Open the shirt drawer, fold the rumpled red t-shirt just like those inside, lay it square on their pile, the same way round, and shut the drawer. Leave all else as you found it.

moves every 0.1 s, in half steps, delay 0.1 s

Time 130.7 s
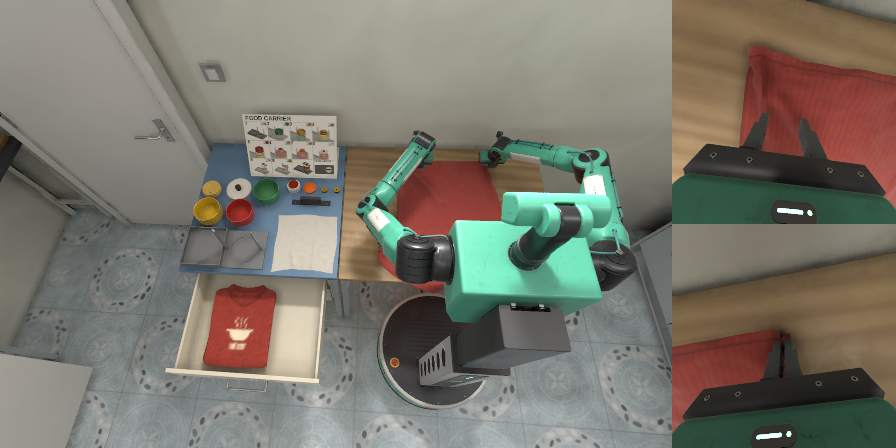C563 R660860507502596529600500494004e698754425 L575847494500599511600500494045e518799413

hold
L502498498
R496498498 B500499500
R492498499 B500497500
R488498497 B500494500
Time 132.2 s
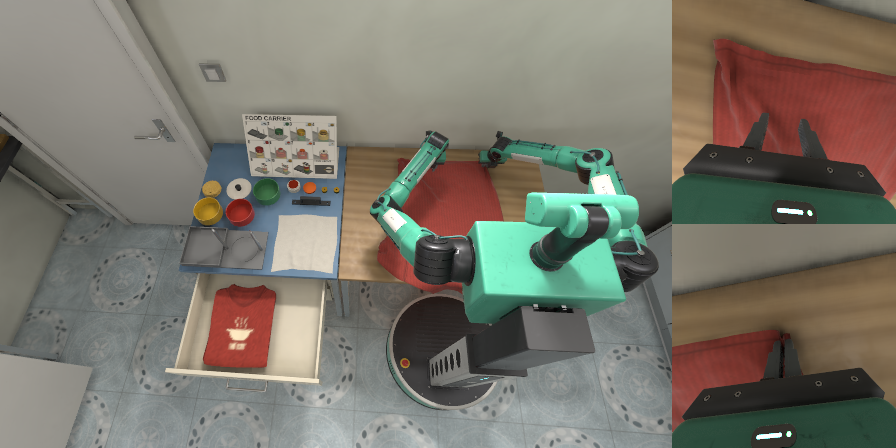C563 R659860507502596529600500494004e703756427 L589847493500599511600500494045e532799413

R478498499 B500488500
R480498497 B500490500
R484498497 B500492500
R490498499 B500494500
R492498499
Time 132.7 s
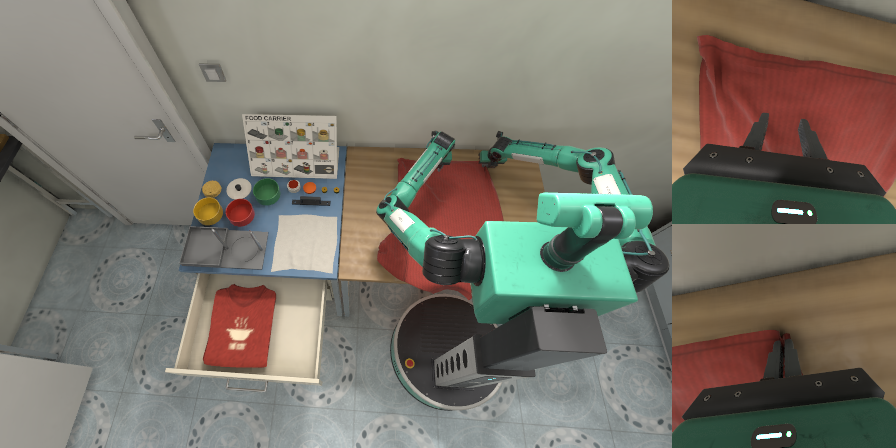C563 R660860507502596529600500494004e704756427 L594847493500599510600500494045e538799412

hold
hold
hold
hold
hold
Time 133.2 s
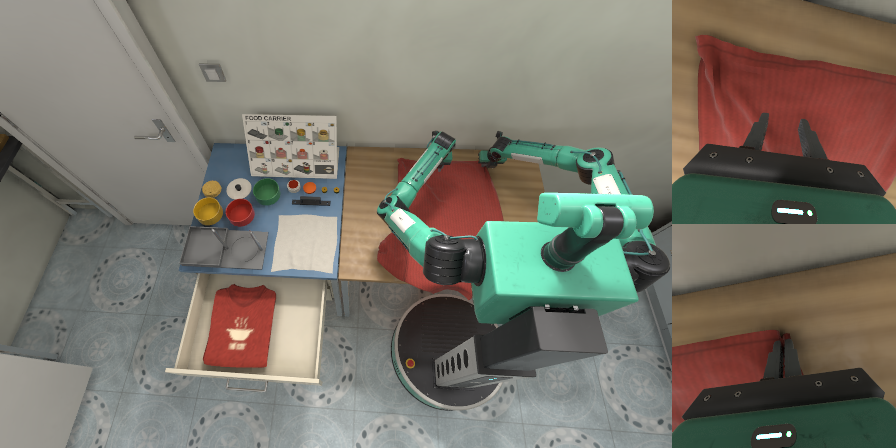C563 R659860508502596529600500494004e704756427 L594847493500599510600500494045e538799412

Le500492506
Le487474517
Le476460526
Le474454528
Le478452527
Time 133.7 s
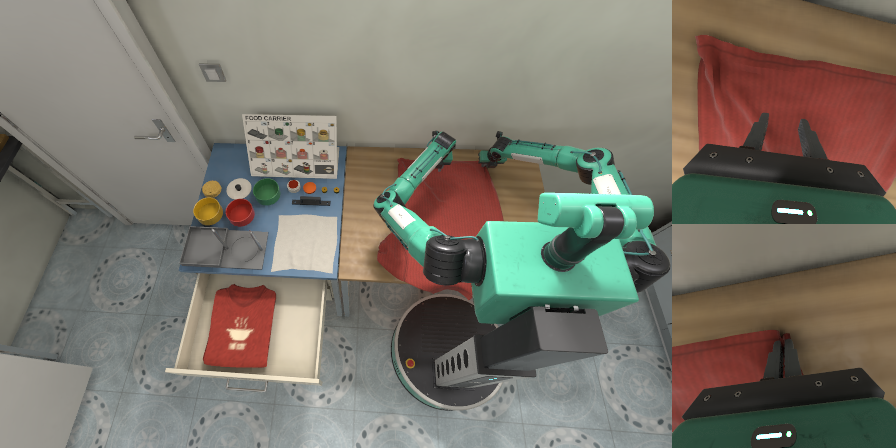C563 R659860507502596529600500494004e704756427 L595847493500599511600500494045e535795415

Le482450525
L500496498e486450525
L502496498e490450525
L517498479e497468516
L541498451498500500500e506496506
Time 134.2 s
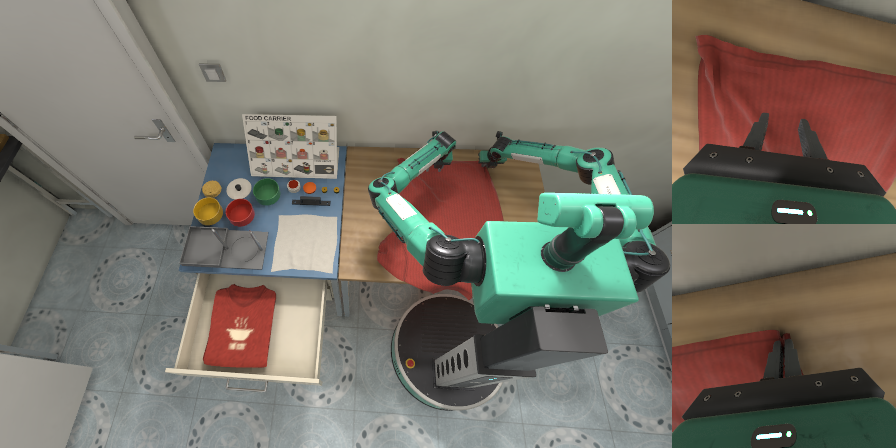C563 R659860508502596529600500494004e704756427 L595847492500599511600501494045e528781421

L558498434e514512499
L562500430496500500500
L560500432
L558502432496500500500
L560500432
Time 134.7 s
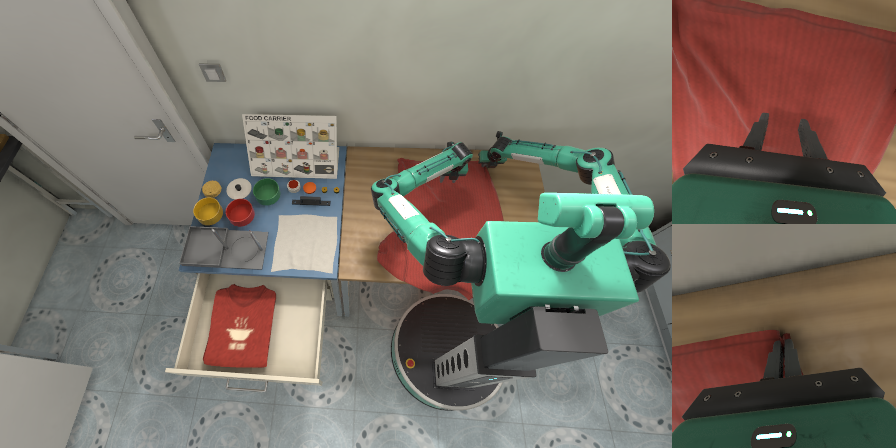C563 R659860508502596529600500494004e704756427 L610847475500600508600501494045e531783421

L560498432498500500500
L558500432496500500500
L560500432e534514502
L558500432496500500500e536512502
L558500434e540516499
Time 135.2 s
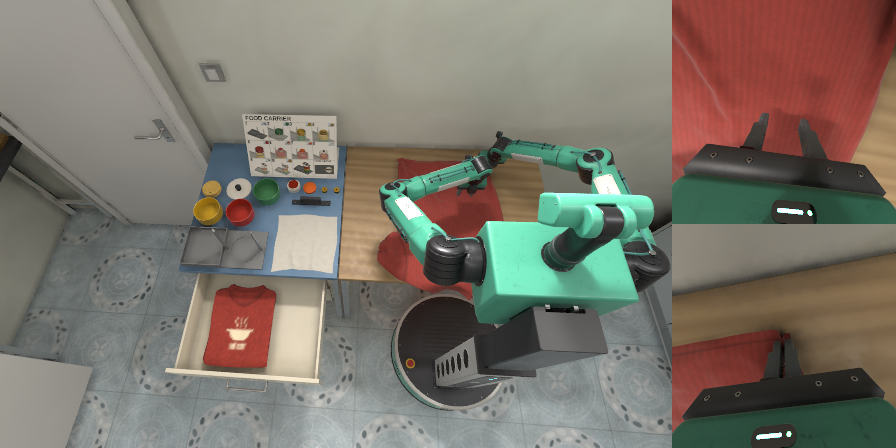C563 R659860508502596529600500494004e704756427 L626848457500600506600501494045e538788420

L558500432e542518499
L558500432496500500500e542508505
L560498434e546504505
L560500432e550510499
L558502430496500500500
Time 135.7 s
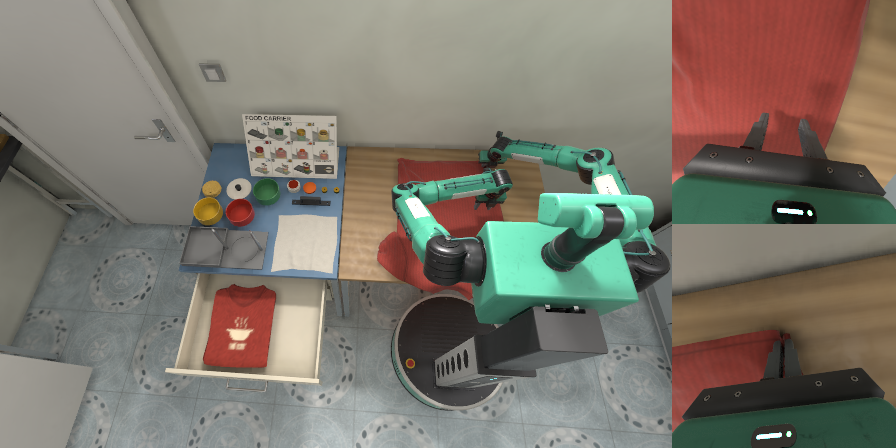C563 R659860508502596529600500494004e704756427 L642848439500600503600501494045e549791421

L558500432
L558498432496500498500
L558500432
L556502434
L552504437
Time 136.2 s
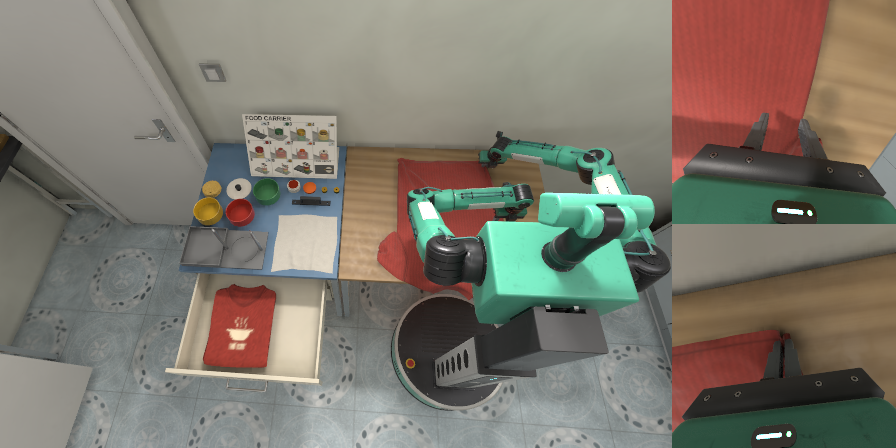C563 R659860508502596529600500494004e704757427 L658848421500600500600500494045e564796418

L548506437e551510487
L548506437
L548506437
L550506437
L550504437
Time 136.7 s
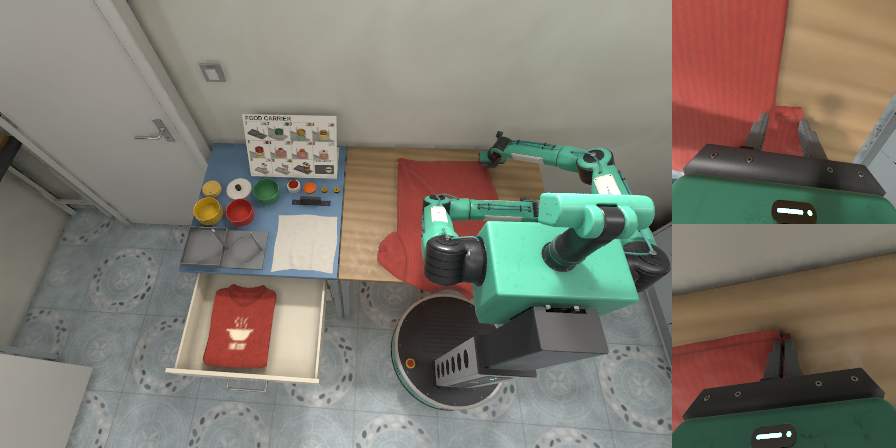C563 R660860508502596529600500494004e704757427 L672850404500600500600500494045e578800413

L550504437
L548506439
L546506437
L533502456
L513500481
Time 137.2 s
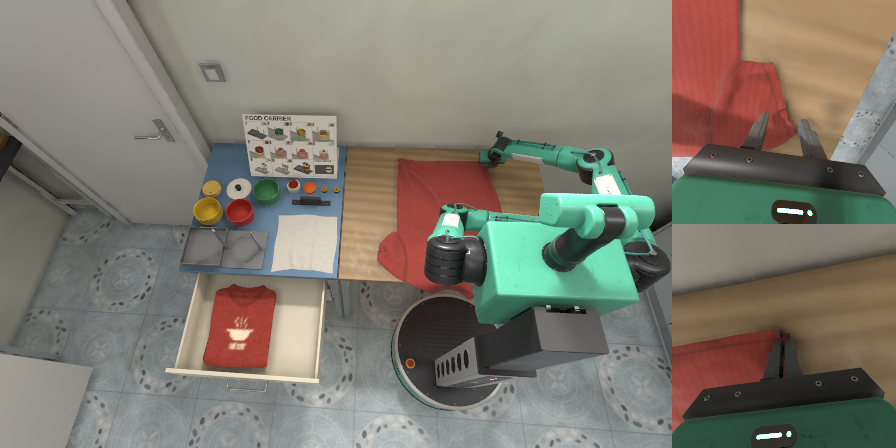C563 R660860507502596529600500494004e704757427 L686852388500600500600500494045e593803405

hold
hold
hold
hold
L496512496e498498504
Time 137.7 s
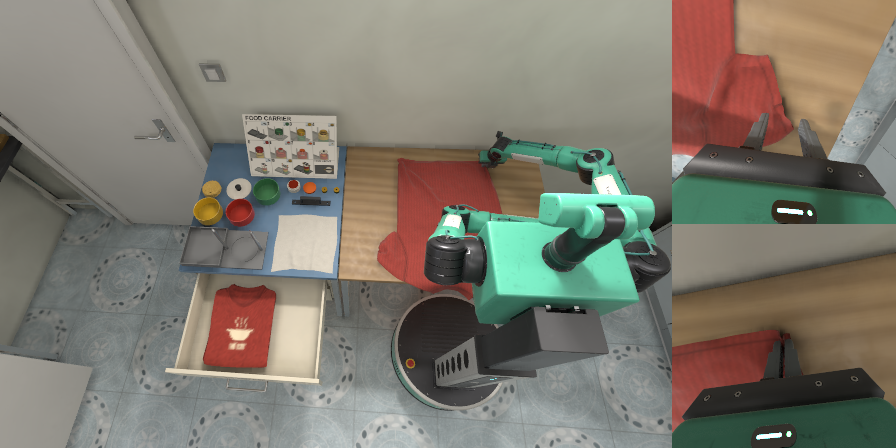C563 R660860507502596529600500494004e704757427 L686852387500600500600500494045e595804404

L494526496500502500500
L494534496
L494532494
L496518496498500500500
L498504498
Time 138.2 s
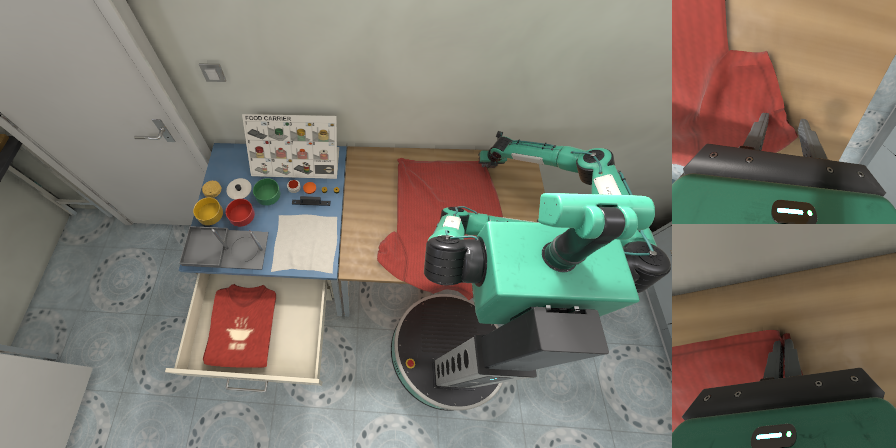C563 R660860507502596529600500494004e704757427 L685860386500600500600500493045e594805403

L498498498500500500500
hold
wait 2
L498500498
L498502500
L498504500
